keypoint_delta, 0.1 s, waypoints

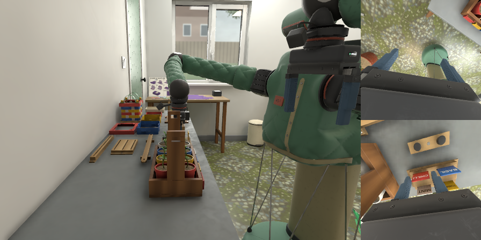R -5 293 907, 0 100 0, -4 0 100, 52. L 264 81 419, 0 100 0, -30 0 95, 110. Base. Camera 351, 0 23 97, 100 -1 0

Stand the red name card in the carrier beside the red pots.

R500500500498499538501499462 L500500500500500500500500500 B500500500
